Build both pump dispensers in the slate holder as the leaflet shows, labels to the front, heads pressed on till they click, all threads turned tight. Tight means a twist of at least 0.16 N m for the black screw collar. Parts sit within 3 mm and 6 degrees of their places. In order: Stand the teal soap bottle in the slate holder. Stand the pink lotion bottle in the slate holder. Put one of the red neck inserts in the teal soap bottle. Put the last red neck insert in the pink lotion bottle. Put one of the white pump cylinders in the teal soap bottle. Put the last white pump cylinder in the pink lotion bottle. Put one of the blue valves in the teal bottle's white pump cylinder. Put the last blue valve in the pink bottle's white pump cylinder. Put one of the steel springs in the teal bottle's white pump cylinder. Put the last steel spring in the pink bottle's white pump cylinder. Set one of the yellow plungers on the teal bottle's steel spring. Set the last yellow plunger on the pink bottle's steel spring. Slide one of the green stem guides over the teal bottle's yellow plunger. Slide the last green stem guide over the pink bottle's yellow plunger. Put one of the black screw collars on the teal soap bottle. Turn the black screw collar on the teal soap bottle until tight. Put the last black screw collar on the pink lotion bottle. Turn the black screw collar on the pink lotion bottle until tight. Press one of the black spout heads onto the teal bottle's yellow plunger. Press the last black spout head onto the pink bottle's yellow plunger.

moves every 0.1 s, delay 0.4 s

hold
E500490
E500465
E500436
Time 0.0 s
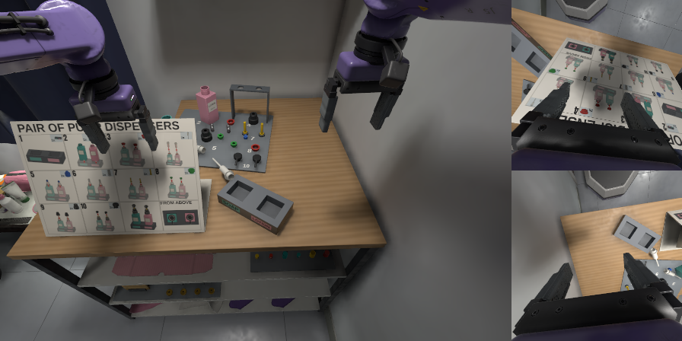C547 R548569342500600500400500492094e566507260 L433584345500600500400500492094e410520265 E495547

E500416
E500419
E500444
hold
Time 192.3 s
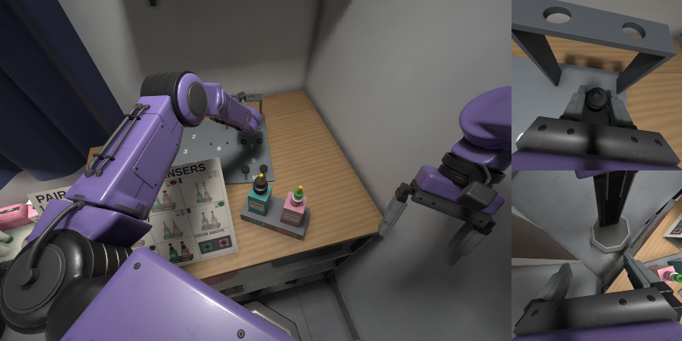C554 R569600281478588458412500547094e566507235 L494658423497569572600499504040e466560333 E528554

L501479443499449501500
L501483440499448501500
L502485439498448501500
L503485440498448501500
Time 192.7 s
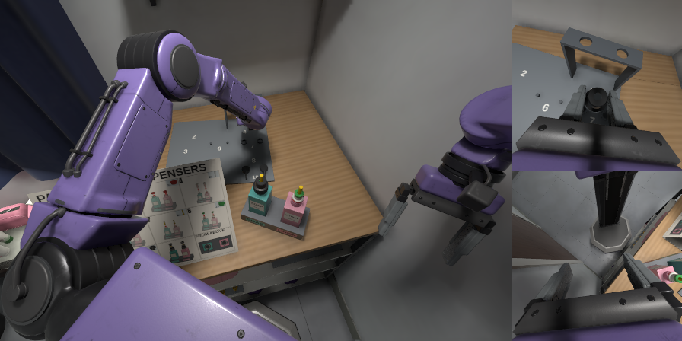C554 R569600281478588458412500547094e566507235 L494643411476569568594498535040e470545327 E528554

L506485440498447501500
L509484441499447500500e521513493
L512483443499447500500
L514481446499448500500
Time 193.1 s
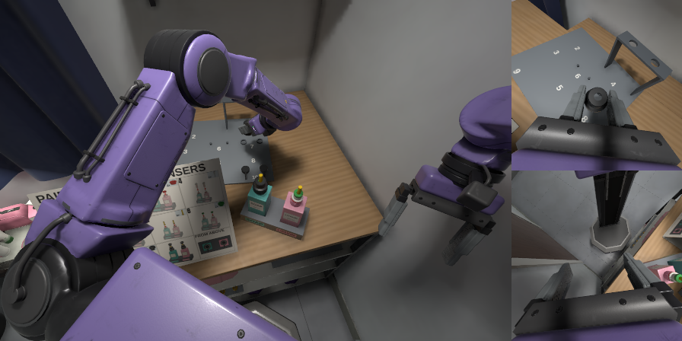C554 R569600281478588458412500547094e566507235 L494638393445569547564498577040e479544323 E528554

L516481449498448500500
L520480453498448500500
L522480456498448500500
L525479459498448500500
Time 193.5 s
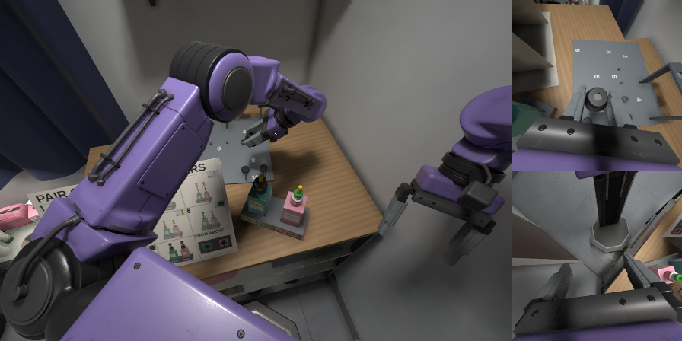C554 R569600281478588458412500547094e565507235 L496632374429570507507498600040e487547320 E528554

L527478462499448500500
L529477465499447500500
L531476468499447499500
L532476471499447499500
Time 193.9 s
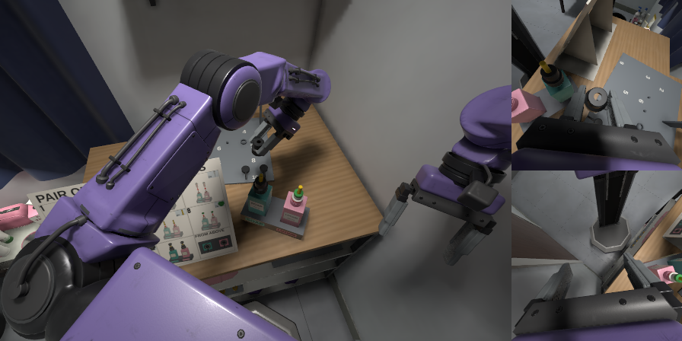C554 R569600281478588458412500547094e566507235 L503625358438570464449499586040e490550319 E528554

L533475473499448499500
L533476475499449499500
L532479477499452499500
L524493483499463499500
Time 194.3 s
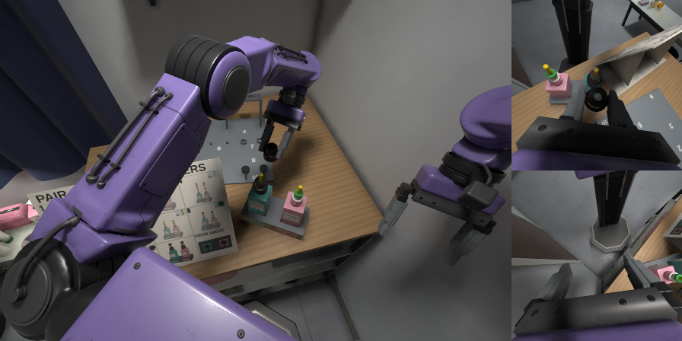C554 R569600281478588458412500547094e566507235 L514617345475570433406499534040e484543319 E528554

L516506490499476499500
L508511496
hold
hold
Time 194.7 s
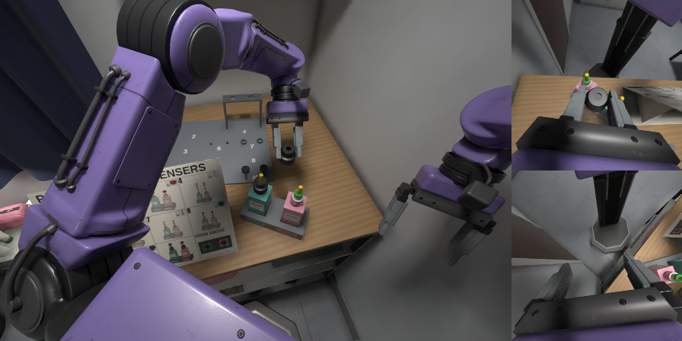C554 R569600281478588458412500547094e566507235 L523610338510570429401499485040e479532316 E528554

L500500500
hold
hold
hold
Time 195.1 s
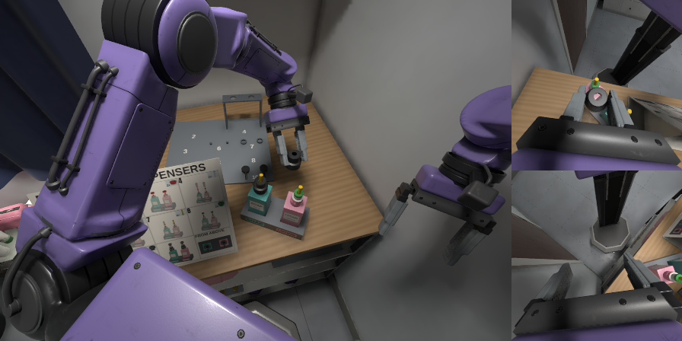C554 R569600281478588458412500547094e566507234 L526613336521569431404500470040e477529314 E528554

L503502489
L507504478
L510506468
L511508466
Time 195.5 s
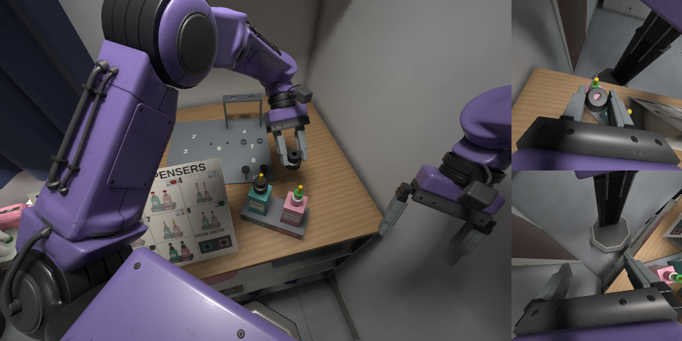C554 R569600281478588458412500547094e566507235 L526613336521569431404500470040e477529314 E528554

L509513471
L506519480
L503525490500499500500
L501527496
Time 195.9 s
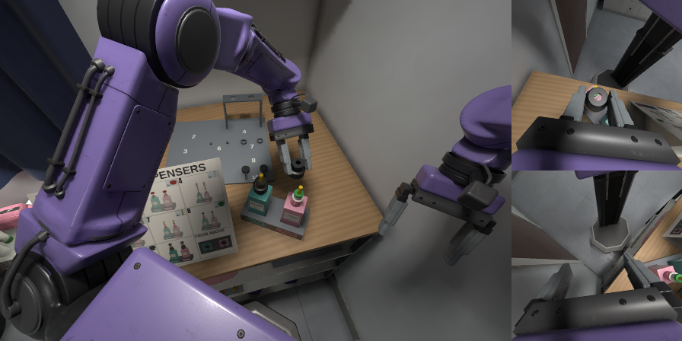C554 R569600281478588458412500547094e566507235 L528615328521569431404500470040e479526310 E528554

L500526499
L500523500
L500516500
hold
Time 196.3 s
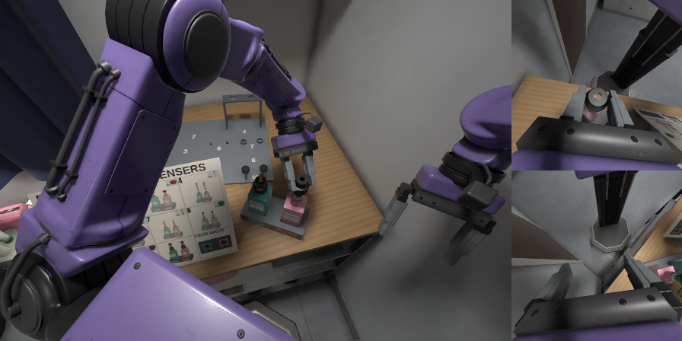C554 R569600281478588458412500547094e566507235 L530622322521569431405500470040e482528310 E528554

hold
L500500500
hold
hold
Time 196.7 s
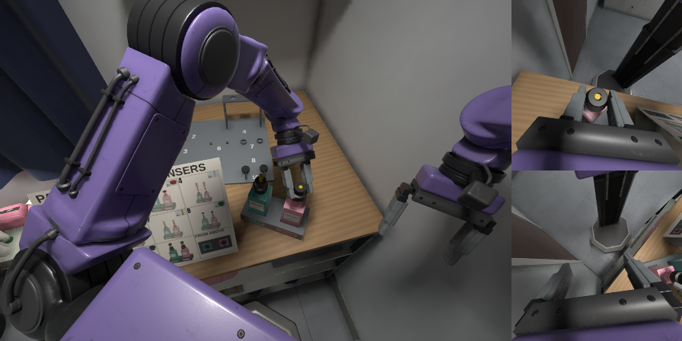C554 R569600281478588458412500547094e566507235 L530628322522569431405500470040e483531312 E528554

L500502500
L500504500
L500506500
L500505500e505503499
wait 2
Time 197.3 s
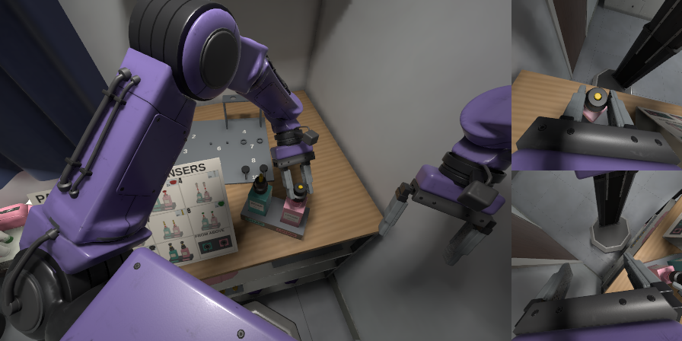C554 R569600281478588458412500547094e566507235 L530629322522569431405500470040e483531312 E528554

hold
hold
hold
hold
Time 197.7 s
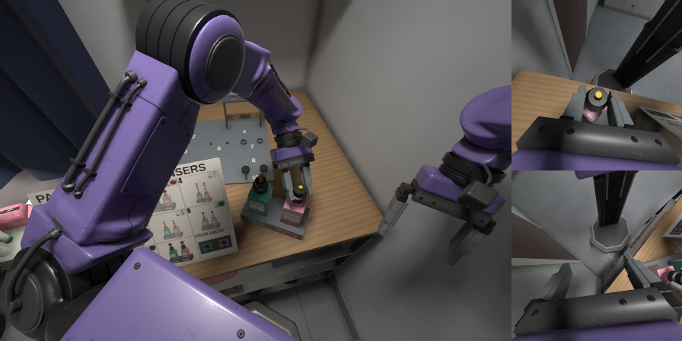C554 R569600281478588458412500547094e566507235 L530631322522569431405500470040e485532312 E528554

L499500500
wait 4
L500501499
L500503499
L500505499
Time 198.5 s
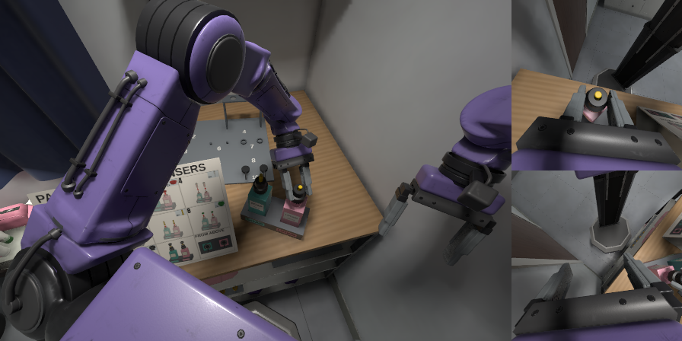C554 R569600281478588458412500547094e566507235 L530631322522569431405500470040e485532312 E528554

L500505500
hold
hold
hold
L500502500
